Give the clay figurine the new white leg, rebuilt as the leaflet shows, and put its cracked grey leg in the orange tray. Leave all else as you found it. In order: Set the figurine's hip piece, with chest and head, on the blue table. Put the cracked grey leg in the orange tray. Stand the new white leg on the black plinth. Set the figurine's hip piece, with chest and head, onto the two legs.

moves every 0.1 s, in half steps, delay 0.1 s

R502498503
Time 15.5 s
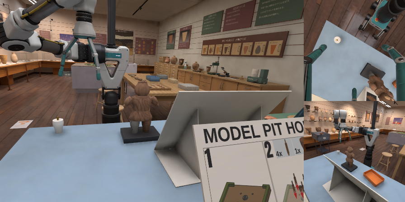C515 R433521429500600500596500530175t500404700i583548700m417548700e355486442

R511494503500494500500t500506500i495497500m505497500e504494500
R524488502500482500500t500512500i490494500m510494500e513478499
R539482500500470500500t500512500i490494500m510494500e522464498
R553478499500460500500t500511500i491495500m509495500e531456498
R561476497500454500500t500511500i490495500m510495500e537450499
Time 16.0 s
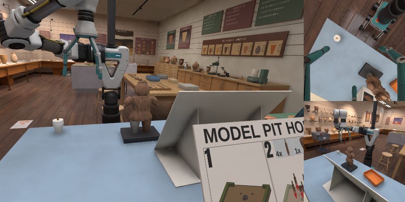C515 R436519429500600500593500536157t500415700i574542700m426542700e357483442

R564476499500450500500t500511500i490495500m510495500e544448500
R566478498497450499500t500511500i491495500m509495500e547448500
R567480500497450499500t500511500i491494500m509494500e548452499
R568482497499450498500t500511500i491494500m509494500e549456504
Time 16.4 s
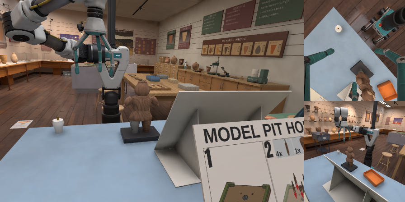C515 R445516428499600501581500559130t500429700i562536700m438536700e364475441

R568484497500450500500t500511500i490494500m510494500e553458504
R568486497500450500500t500501500i499500500m501500500e552456506
R568488497499450498500t500510500i487493500m513493500e553456508
R570490496499450498500t500502500i498499500m502499500e552468506
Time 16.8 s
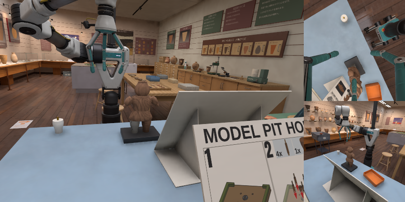C515 R456514427499600501562500578106t500441700i552530700m448530700e373467442

R568492497499448498500t500503500i497498500m503498500
R570494496499448498500
R570496496497450499500
R571498498497450499500
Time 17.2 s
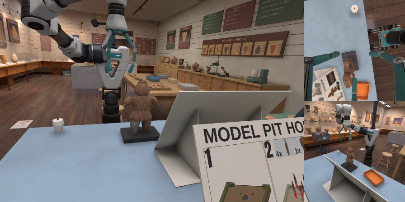C515 R466513426500600501538499593098t500444700i548528700m452528700e383463442

R569500499498450501500
R569504499500450500500
R568506497500450500500
R568508497499450498500
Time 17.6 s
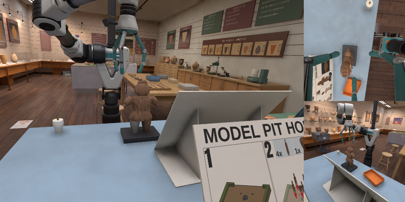C515 R477513425499600500511500599098t500444700i548528700m452528700e394463442

R568510497499450498500
R563510497499452498500
R557510499500458500500
R542506501498468501500
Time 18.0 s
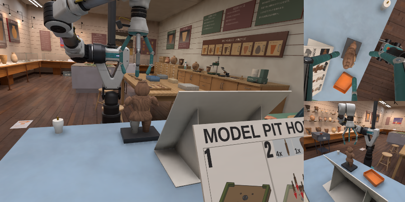C515 R488515424500600501484499599098t500444700i548528700m452528700e404465443

hold
R511500503
R504498502499498498500
hold
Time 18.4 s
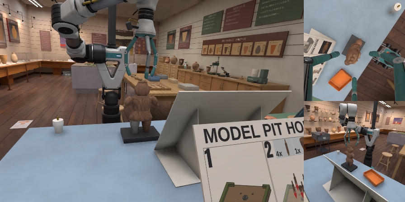C515 R493516423499600500471500596098t500444700i548528700m452528700e409465444

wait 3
R502498503
R503496505
hold
hold
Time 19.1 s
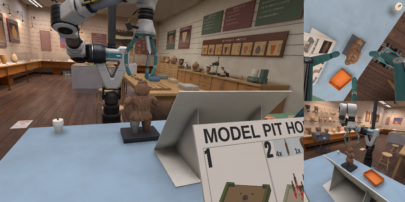C515 R493516423500600500471500596098t500444700i548528700m452528700e409466444

hold
R500500504
R501514502t500504500i496498500m504498500
R501534502
R500562500t500504500
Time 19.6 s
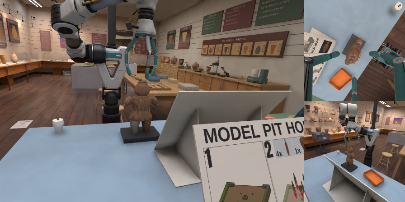C515 R493516424500600500471500596097t500445700i548527700m452527700e409466444

R501590502t500508499i491495499m509494499
R499612503t500501500i499499500m501499500
R502628503
R501632502i504502500
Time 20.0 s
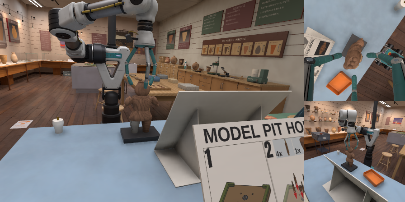C515 R493528423500600500471500596080t500453699i540523699m460523699e407472441

R502630503
R500614504
R500592504
R499568503
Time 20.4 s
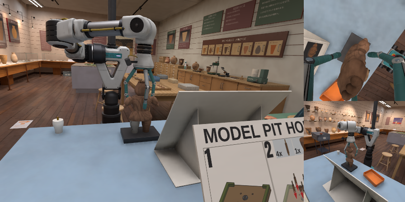C515 R493548423500600500471500596088t500450700i544525699m457525700e405482438

R499546503
R501528502
hold
hold
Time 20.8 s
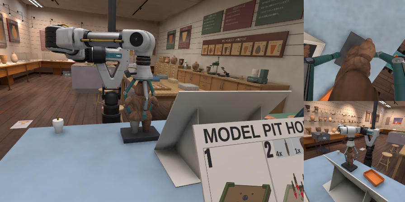C515 R493558423500600500471500596088t500450700i544525699m457525700e405487437

hold
hold
Rt500503500i498499500m502499500
Rt500508500i493496500m507496500
Rt500512500i490494500m510494500
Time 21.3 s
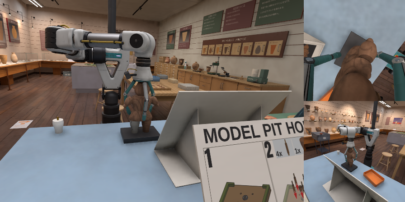C515 R493559423500600500471500596087t500450700i544525699m457525700e405487437

Rt500512500i490494500m511494500
Rt500512500i490494500m511494500
Rt500507500i501500500m500500499
Rt500509498i489493498m511493497
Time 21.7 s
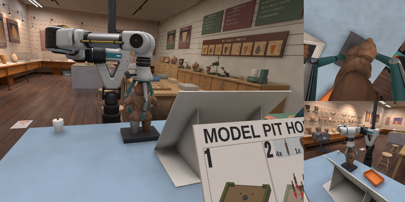C515 R493559423500600500471500596064t500462700i534520700m467520700e405487437

Rt500519495i477486494m522485493
Rt500526492i467479489m532479489
Ri472479491m527479491
Rt500527492i480479492m521479492
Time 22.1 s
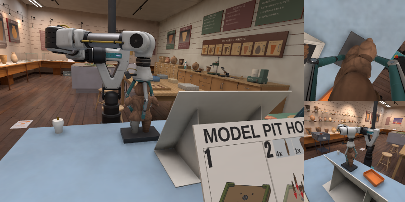C515 R493558423500600500471500596054t500463699i525520698m476520698e405487437

Rt500526493i483478493m517478493
Ri484477493m516477493
hold
Ri485476494m515476494
R501498502
R500496504i486476493m513476494
R500492504
R500486504i487476494m512477495
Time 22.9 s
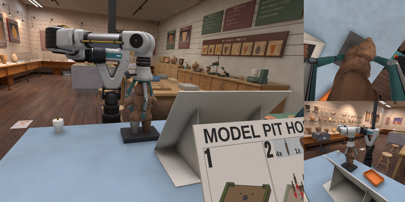C515 R493558424500600501471499596053t500462699i525518698m476518698e405487437

R500478504i488477494m511477494
R500470504
R500466504t500529493i489477494m510477494
R500462504
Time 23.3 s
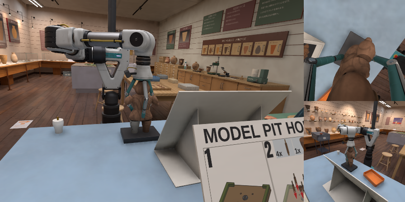C515 R493557424500600500471500596053t500460699i525517698m476516698e405486437

R502460503i490477494m509477494
R502468503
Ri492477495m508478495
hold
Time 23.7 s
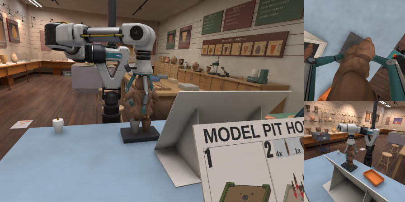C515 R493552424500600500471500596054t500459699i525516698m475515698e405484438

hold
hold
R497484495
R493478483
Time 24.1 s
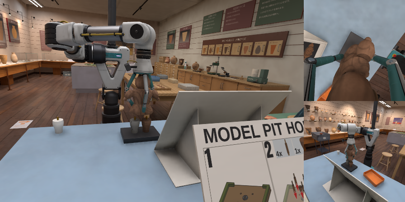C515 R493551424500600500471500596054t500459699i526515698m476515698e405483438

R482482457
R471498431
R463518406502500499500
R458534390
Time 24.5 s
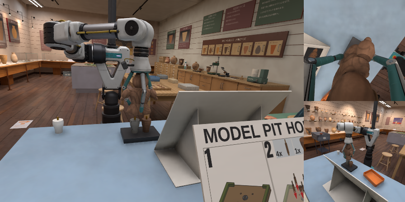C515 R490550417500600500471500596054t500459699i526515698m476515698e403483438

R453542381
R451546378500500500500
R452550380
R455560387500500500500
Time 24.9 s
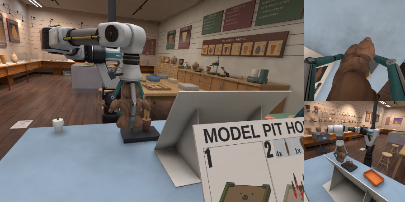C515 R482557398500600502471498596054t500459699i526515698m476515698e402488437

R464574412
R475584438500500500500
R485580467
R494566485
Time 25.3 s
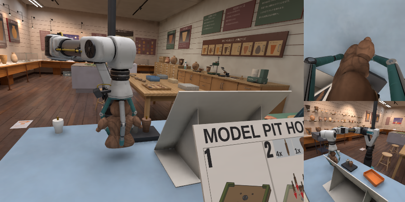C515 R477569384500600504471497596054t500459699i526515698m476515698e405494437

R498546497
R501528502
R502514503
hold
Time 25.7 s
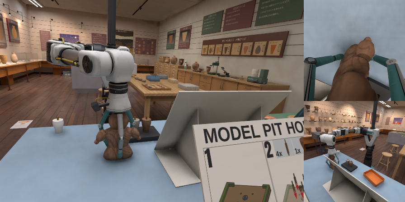C515 R476578383500600503471497596054t500459699i526515698m476515698e406499437

R500498504
hold
hold
R500498504t500524496i492484496m509489497
Rt500508499i497494499m502495499
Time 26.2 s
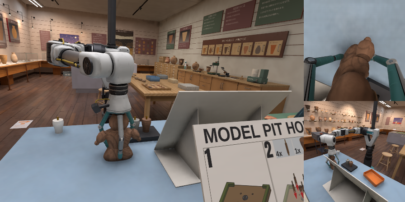C515 R476578383500600503471497596054t500459699i526515698m476515698e406500437

Rt500499500i501500500m499500500
R499498503t500499500i501501500m498500500
Rt500499500i502501500m498501500
Rt500499500i502501500m497501500
Rt500495500i507503500m493503500
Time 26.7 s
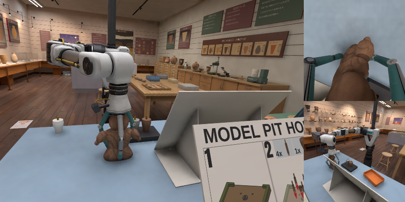C515 R476578383500600503471497596059t500456699i527517698m474517698e405500437

Rt500488500i515508501m483508501
Rt500490500m485508501
Rt500496501i509505501
R502496503t500502500
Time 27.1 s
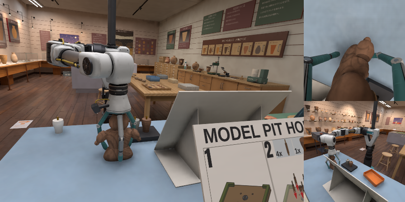C515 R476578383500600503471497596088t500445699i541524699m458524699e405500437

R502484503t500504500
R502466503t500504500m499500500
R500438504t500502500
R500412504i501500500
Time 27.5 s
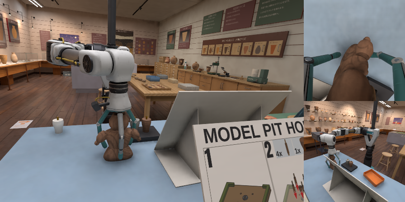C515 R476576383501600503471497596087t500449699i543525700m457525699e405499437

R500388504
R502372503
R500362504
R502360508
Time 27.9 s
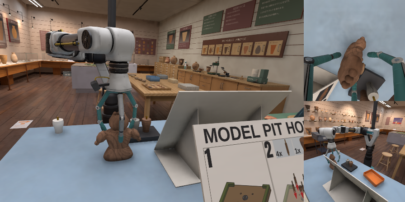C515 R476557383501600503471498596087t500450699i543525700m457525699e406489437

R506366526501490502500
R514382552498480501500
R524420584498470501500
R530460610498464501500e472472500
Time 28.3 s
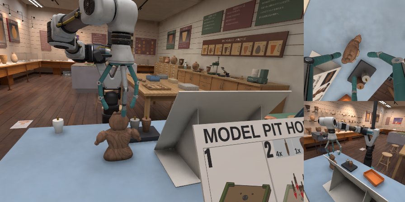C515 R477539387500600502465498594087t500450699i543525700m457525699e407481439

R536494628498462501500
R537514634498460501500
R536536632500460500500
R532554618500462500500
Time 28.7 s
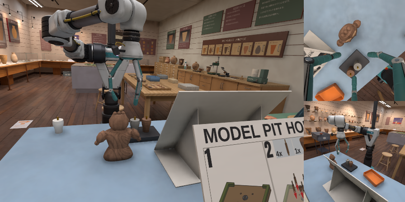C515 R483538405499600500447499585087t500450699i543525700m457525699e402478439

R525572590500464500500
R516580563500468500500
R510574536500474500500
R504560519500482500500
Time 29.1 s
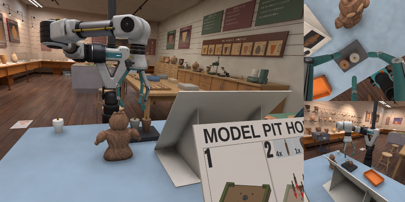C515 R487550419499600500430500572087t500450699i543525700m457525699e400483437

R502536508
hold
R502504503501498497500
hold
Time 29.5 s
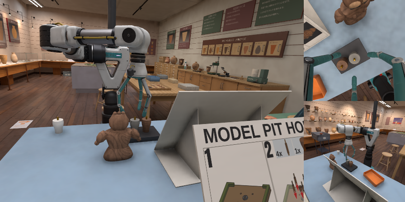C515 R487555420499600500427500569087t500450699i543525700m457525699e400486437

hold
hold
R499512503t500503500i497499500m503499500
R499528503t500508500i493496500m507496500
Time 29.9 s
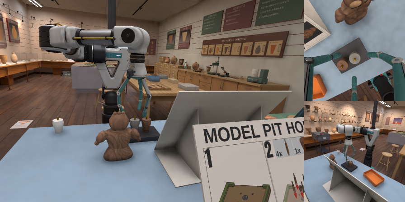C515 R487555420500600500427500569087t500450699i543525700m457525699e399486437

R499548503t500512500i490494500m511494500
R501558502t500504500i495497500m505497500
R501556502498500501500t500512498i485492497m515491497
R502548503t500503500i497499500m502499500
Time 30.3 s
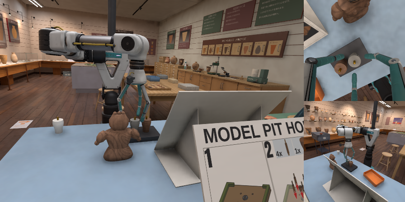C515 R487563420500600500427500569068t500459699i535520700m466520699e399489436

R502530503t500509499i490494498m510494498
Rt500497501i505503501m495503501
R501504502m496502501
Rt500496501
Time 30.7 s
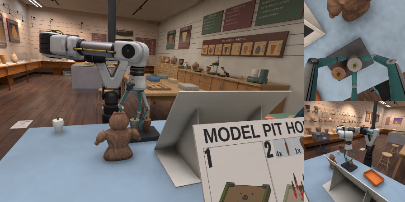C515 R487568420500600500427500568054t500465699i528517699m472516698e400492436

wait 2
Rt500502500i498499500m502499500
Rt500508500i493496500m507496500
Rt500512500i490494500m510494500
Rt500512500i490494500m510494500
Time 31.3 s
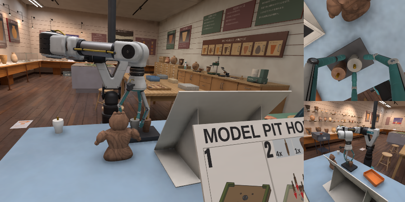C515 R487568420500600500427500568057t500465699i530518699m470517699e399492436

Rt500511500i490494500m510494500
Rt500502499i497498499m503498499
Rt500506498i491494497m508496497
Rt500508497i489493496m510494496
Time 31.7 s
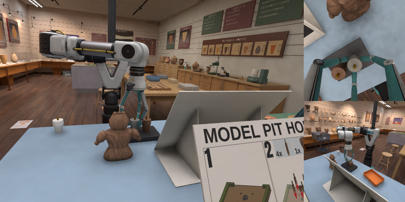C515 R487568420500600500427500568038t500475700i523514700m479512700e399492436

Rm510495497
hold
hold
R501490502
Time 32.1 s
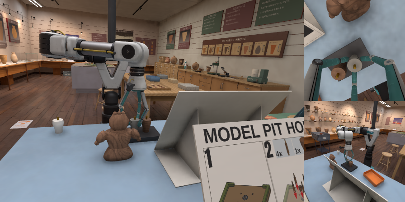C515 R487568420500600500427500568037t500476699i522513699m479512699e399492436

R501484502
R501474502
R500466504
R502450503
